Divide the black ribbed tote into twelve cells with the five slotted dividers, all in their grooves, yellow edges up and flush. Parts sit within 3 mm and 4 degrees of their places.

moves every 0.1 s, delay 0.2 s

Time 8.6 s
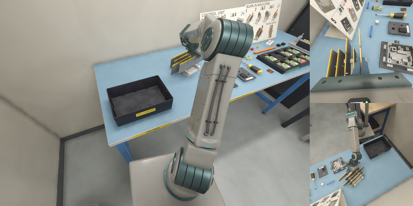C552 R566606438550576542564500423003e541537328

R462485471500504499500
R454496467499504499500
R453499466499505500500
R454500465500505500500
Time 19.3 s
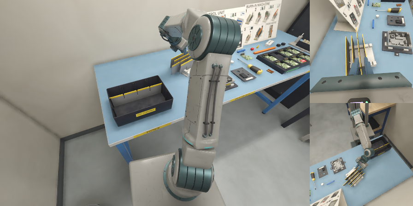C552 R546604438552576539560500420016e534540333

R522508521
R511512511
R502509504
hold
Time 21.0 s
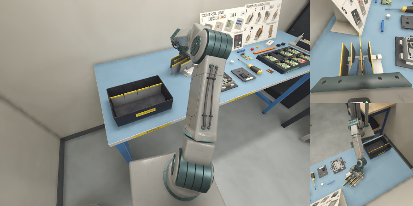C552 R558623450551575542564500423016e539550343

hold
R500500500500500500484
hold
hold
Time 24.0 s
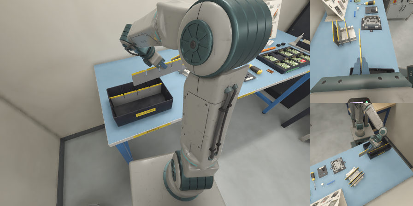C552 R504595379559575530546500411003e520521297

R466501456500504500500
R468502458499504500500
R471503463499504500500
R480508475
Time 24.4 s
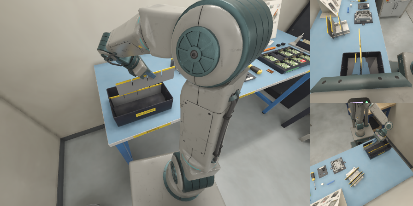C552 R493596363560575528542500409003e517520292

R490513488
R497511496500501500500
hold
hold
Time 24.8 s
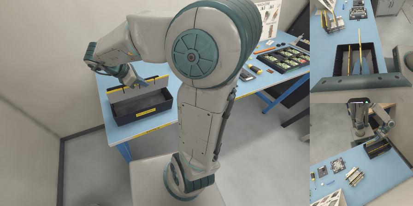C552 R487600356561574526539500408003e515520293

hold
R499506500499500503500
R498512500499501504500
R499513500499501503500
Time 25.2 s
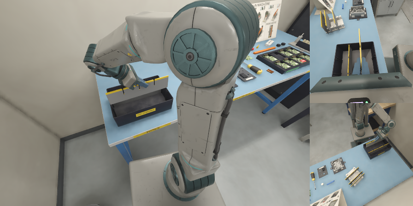C552 R487601356560576526539500408003e515520293

R500511500e502501506
R502508500
R504506501
R502505501501500499500
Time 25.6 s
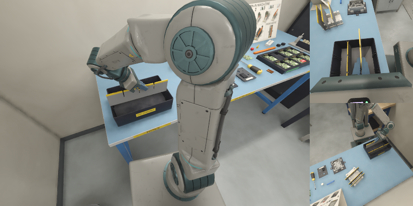C552 R487605356559577525538500408003e515521295

R500507500
R498512500501500498500
R498516499
R498519500
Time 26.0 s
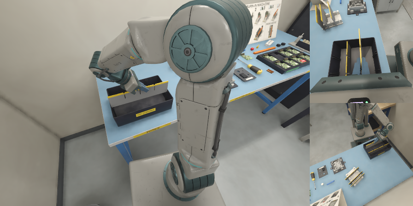C552 R487610356560576526538501408003e514521298

R499521499500500500500
R499522499
R499521500
R499519500
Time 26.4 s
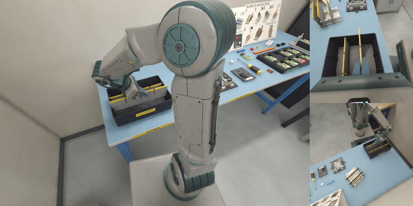C552 R487617356561575526538501408003e512523303

R499517500
R499515500
R499511499
R499506499
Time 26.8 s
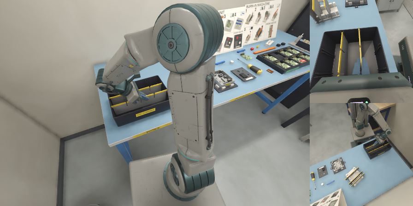C552 R487624356561575526538501408003e510525307

hold
hold
R499503500500500500514
hold
R499503500
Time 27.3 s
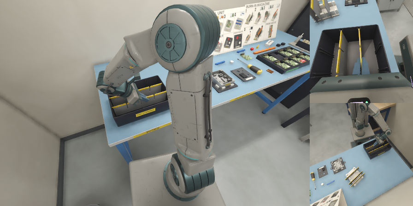C552 R487625356561575526538501408003e510526308

hold
hold
hold
R500489500
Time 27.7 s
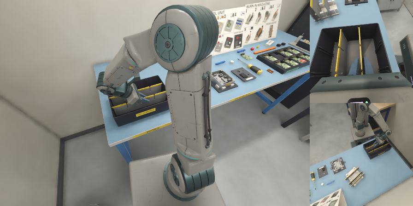C552 R487626356561575526538501408017e510526308

R501477500
R501463500
R503455503
R512459514499499500500
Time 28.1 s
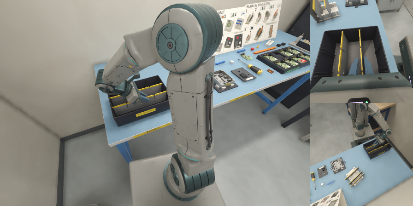C552 R487618356561575526539501408017e512524303

R523470526499497500500
R532484536499496500500
R535494540500496500500
R536499542500496501500
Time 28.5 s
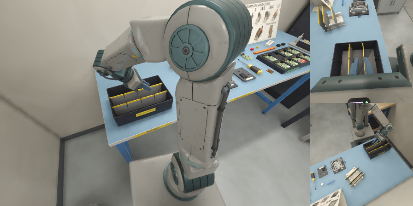C552 R493605363560576527541500409017e517521296

R537500543500496501500
R537499542500496501500
R536499542500495500500
R536500542500495500500e513505518
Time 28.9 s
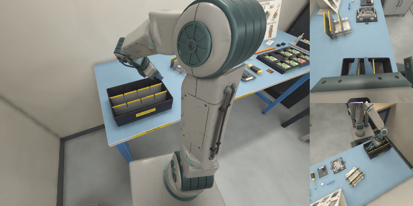C552 R509604383557577530546500411017e520522300

R536500542500495501500
R537500542500496501500
R536500542500496500500
R536500542500495500500
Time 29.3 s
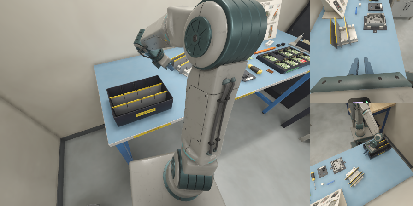C552 R522604398554577532551500414017e525524308

R537500542500495501500
R536500541500495501500
R536500542500496501500
R536500542500496501500
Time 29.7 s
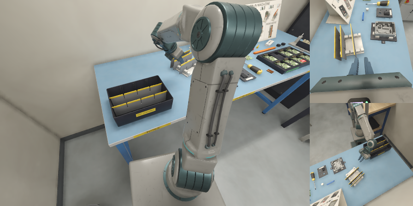C552 R539604418551578535557499418017e531529318

R535500541500496501500
R533501539501495500500
R529503535501496500500
R519508523
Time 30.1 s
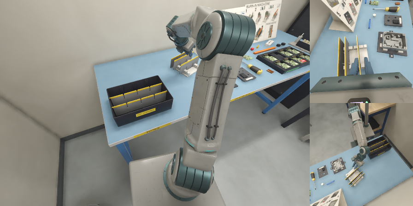C552 R552604433549579537561500421017e538536328

R509513512500499500500
R502509504
hold
hold
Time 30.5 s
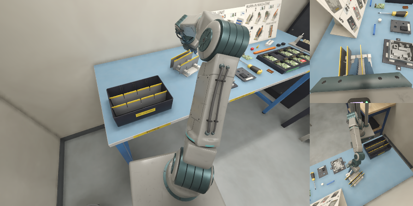C552 R559608441548579539564500423017e541541334

R499500499
R500502500
R500510500
R499520500
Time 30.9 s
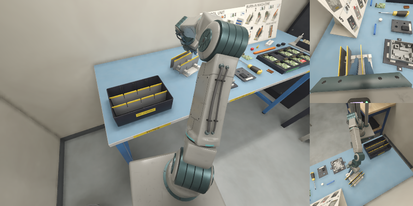C552 R559608441548579539564500423017e541541334

R499528499500499500500
R500529499
R500526499
R500521500
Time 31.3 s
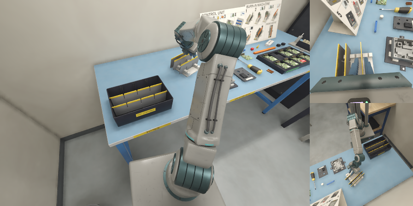C552 R559618441547579540564500423017e541543336

R500513500
R500506500
hold
hold
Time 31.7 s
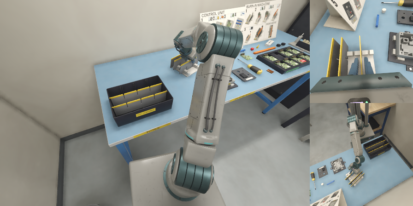C552 R559624441547579540564500423017e541544337

R500500500500500500484
hold
hold
hold
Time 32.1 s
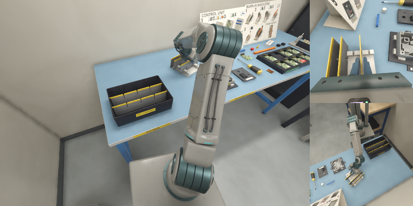C552 R559624441547579540564500423002e541544338

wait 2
R500490500
R500478500
R500462500
R500453499
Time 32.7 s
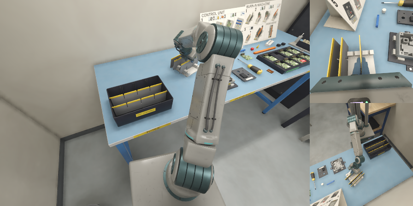C552 R559618441547579539564500423002e541543336

R497448497500499500500
R492450492500497500500
R481465480500492500500
R470482469500488500500
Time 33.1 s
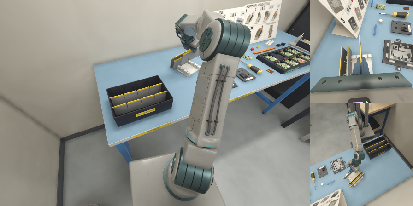C552 R557598439546579541567500426002e540538330

R463494462500486500500
R460498461500485501500
R461500460499485501500
R462500460499485500500
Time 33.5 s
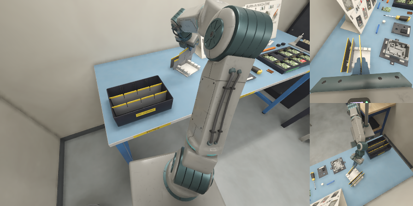C552 R542595423537578550581500441002e536527313

R461500461500485500500
R461500460500485501500
R461500460500484501500
R461500461499483500500
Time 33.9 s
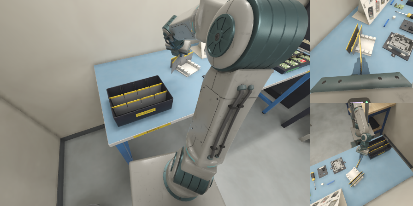C552 R526596406525578557591500460002e530520295

R464500464499482500500
R468500468500482501500
R476500477500485501500
R483500484500489500500
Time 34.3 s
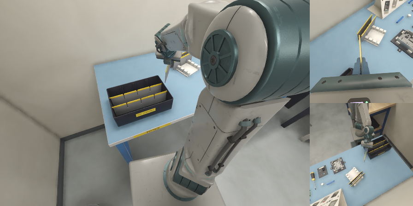C552 R512596392510578562599500483002e523518278

R487501488499491500500
R488500488499492500500
R488500488500492500500
R487501488500491500500
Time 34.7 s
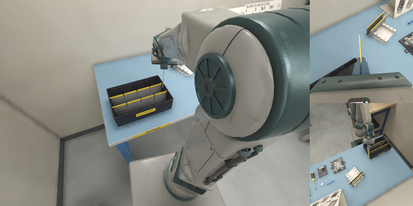C552 R507596387503579562600500495002e521518272

R487500488500490500500
R487500488500490500500
R486500487500489500500
R484500484500487499500
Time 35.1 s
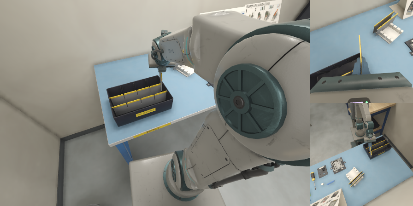C552 R501596382495578562600500508002e527518268

R481500481500484500500
R480502480500483500500
R482505482500485500500e528503500
R488510487499490500500e519502504
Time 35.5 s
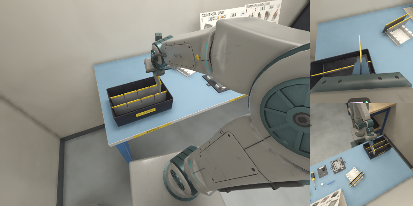C552 R493597374480578559595500532002e536518265

R493512493499494500500e510501506
hold
R499502499
hold
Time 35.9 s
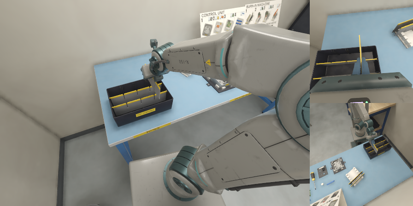C552 R491600371476579557592500539002e542519267

hold
R500505500498500500500
R500511500496500499500
R499513501
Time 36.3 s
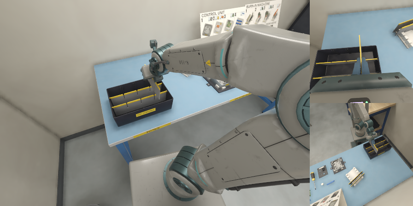C552 R491601371476579556592500539002e541519267

R499511501498500499500
R499508501
R499506503500500500500
R500506502502500501500e501500504
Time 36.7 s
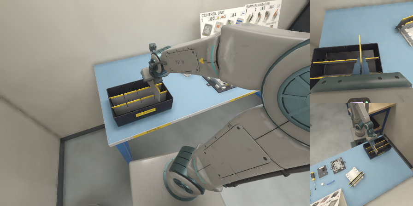C552 R491606372477581553592500539002e539518271

R500507500503500501500e504501502
R500512499504500502500e502501502
R500516499503500502500e498500504
R500519499502500501500e494499508
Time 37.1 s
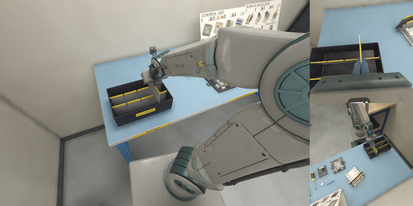C552 R491610372476579557592500539002e539518272

R500521500e490499511
R500521500e487499512
R500521500e485499512
R500519500e485499511
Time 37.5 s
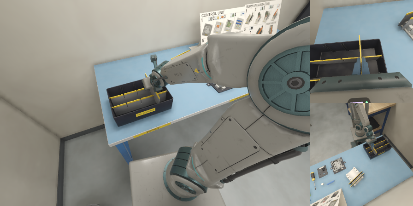C552 R491618371475578557592501539002e535518276

R500518500e485500511
R499514500e487500509
R499510500e489500507
R499506500e494500504
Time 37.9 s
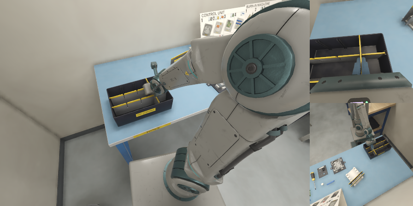C552 R491625371476578557592501539002e529518280

hold
hold
hold
R500502500501500500514
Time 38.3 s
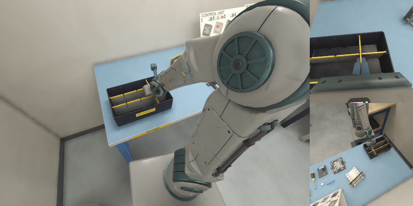C552 R491626372476579557592501539002e529518281

hold
R500502500
hold
hold
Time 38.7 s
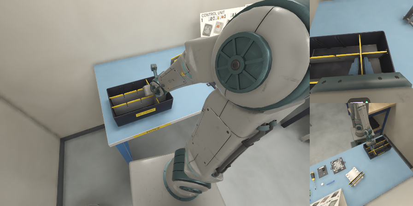C552 R491626371476578557592500539016e528518281

hold
R500489500
R500476500
R502461501
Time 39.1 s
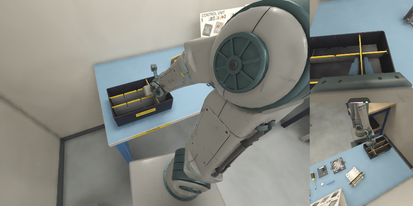C552 R491624371476578558592500539016e529518280

R502454503500502500500
R508459512499509500500
R515472521499515500500
R518487527500518500500
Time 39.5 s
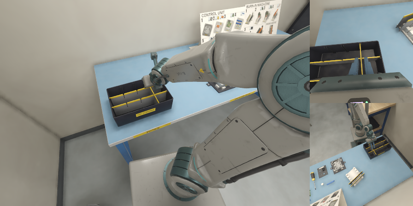C552 R492608373478578559594500534016e541519273

R520495527500519500500
R521499528500520500500
R522499529500520500500
R523500531501520500500
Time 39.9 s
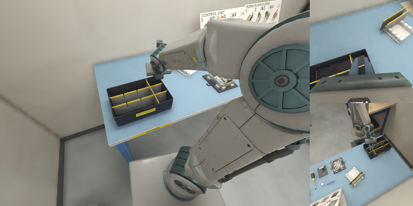C552 R500605384495579561600501508016e532518276

R525499532501520499500
R527499535500519499500
R529499539500519500500
R532500543500518500500
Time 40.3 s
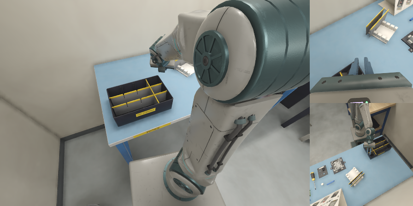C552 R512604400514579560597500476016e519519286

R533500545500517500500e476514543
R534500547500516500500e487516546
R534500547501516500500e498518548
R534500547501516499500e505520549
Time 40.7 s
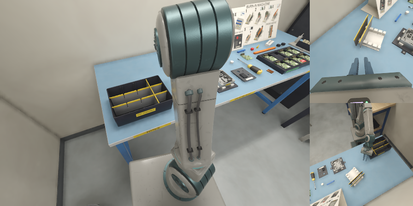C552 R525604419528579554588500453016e509524303

R534499546500515499500e510522549
R534499546500515500500e514526549
R533500546501515500500e518530549
R531501544501514500500e522533548
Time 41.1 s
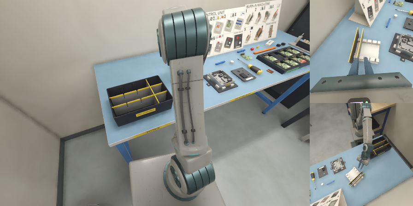C552 R537604436539579547578500437016e513533324

R528502539500513500500e523534544
R520507526500509500500e518526531
R510512514501504500500e512516516
R503509505e506506505
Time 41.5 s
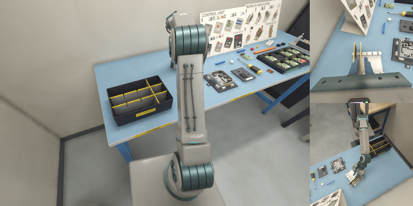C552 R549606451547579539565499424016e521547341

Re502501501
hold
hold
hold
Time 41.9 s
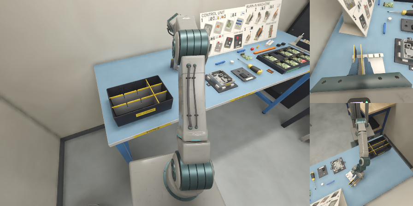C552 R550608452547579540565500424016e523548343

R500500500500501500500
R500505500
R500515500e505503503
R500524500e506505504
R501529500500501500500e503506505
